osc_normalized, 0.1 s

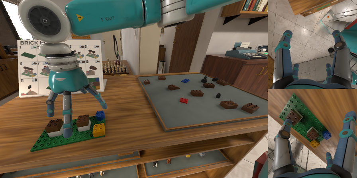R 430 -49 912, 1 0 -100, -36 -93 -1, 126, tips 0 -73 123, 95 0 110, 0 72 123, -91 0 113. L 305 327 1307, -1 0 -100, 0 -100 0, 126, tips 0 73 123, 73 0 123, 0 -73 123, -73 0 123. Base. Head -35 28. Camera 151 -53 1099, 72 -51 -46, -58 -82 0

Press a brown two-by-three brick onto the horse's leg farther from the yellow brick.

[-0.001, -0.005, 0.021, 0.000, 0.000, 0.000, -0.81, 0.000, 0.037, -0.001, 0.000, 0.000, 0.000, 0.000, -0.039, 0.001, 0.000, 0.000, 0.000, 0.000, 0.000, 0.000, 0.000, 0.000, 0.000, -1.00, 0.000, 0.000, 0.000, 0.000, 0.000, 0.000, 0.000, 0.000, 0.000, 0.000, 0.000, 0.000, 0.000, 0.000, 0.000, 0.000, 0.000]
